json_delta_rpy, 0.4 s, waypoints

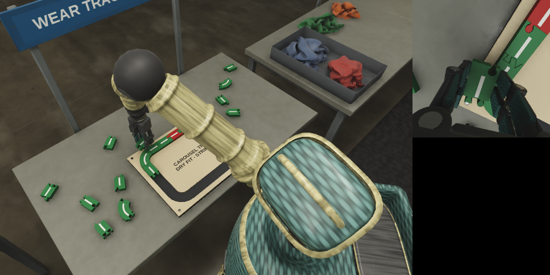R 608 -499 72, 1 0 -100, -90 43 -1, 43. Base. Camera 221 263 1090, 9 -62 -78, -99 -14 0

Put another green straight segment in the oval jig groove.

{"arm": {"position": {"x": -110.3, "y": -47.9, "z": -0.5}, "rotation": {"roll": -0.1, "pitch": 0.6, "yaw": -28.7}, "grip": 0.30}}
